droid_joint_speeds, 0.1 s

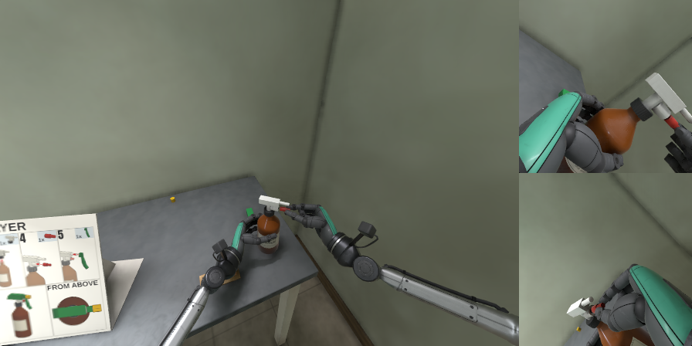R joints 36 59 -70 113 105 23 40, 477 -59 1057, 28 96 -2, 96 -28 0, 0, tips 16 36 125, 16 56 126, 6 45 64, -10 42 58, -22 41 52. L joints -7 8 -19 100 70 -8 21, 488 7 968, 43 -90 -8, -90 -43 0, 66, tips 15 -7 124, 21 -88 125, 4 -88 125, -12 -89 122, -27 -84 109. Torso joints 367. Base. Camera 100 6 1444, 82 6 -56, 7 -100 0

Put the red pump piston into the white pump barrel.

[-0.01, -0.05, 0.00, -0.05, -0.15, 0.01, 0.11, 1.00, 0.000, 0.000, 0.000, 0.000, 0.000, 0.000, 0.000, 0.000, 0.000, 0.000, 0.000, 0.000, 0.000, 0.000, 0.000, 0.00, 0.00, 0.00, 0.00, 0.00, 0.00, 0.00, 0.47, 0.000, 0.000, 0.000, 0.000, 0.000, 0.000, 0.000, 0.000, 0.000, 0.000, 0.000, 0.000, 0.000, 0.000, 0.000, 0.000, 0.000, 0.000, 0.00]
